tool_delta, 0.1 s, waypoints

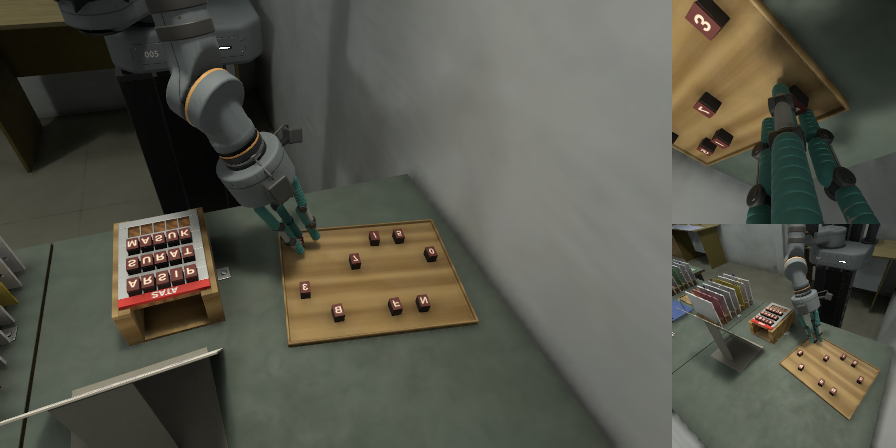R -31 529 486, 39 92 7, -91 40 -14, 27. Camera 562, 4 71 70, 100 -5 0

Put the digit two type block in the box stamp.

R500497494500500500495
